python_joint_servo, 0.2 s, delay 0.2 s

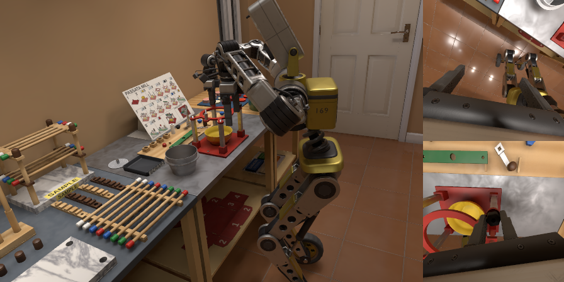R joints 122 54 -115 105 -72 88 51, 428 -258 188, 0 0 -100, -8 -100 0, 27. L joints 164 74 -117 125 133 -115 52, 239 299 326, 0 0 -100, -8 -100 0, 110. Torso joints 353. Base. Camera 81 1287 709, 21 -88 -43, -98 -19 -10
right.servo_j([2.135, 0.944, -1.999, 1.824, -1.248, 1.533, 0.888])
right.gripper.move(0.027)
left.servo_j([2.868, 1.288, -2.040, 2.179, 2.329, -2.008, 0.905])
left.gripper.move(0.110)
torso.move(0.353)
base.move(0.000, 0.000, 0.000)

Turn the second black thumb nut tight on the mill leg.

right.servo_j([2.204, 0.926, -2.083, 1.828, -1.220, 1.496, 1.767])
right.gripper.move(0.012)
left.servo_j([2.869, 1.284, -2.038, 2.173, 2.333, -2.011, 0.904])
torso.move(0.351)
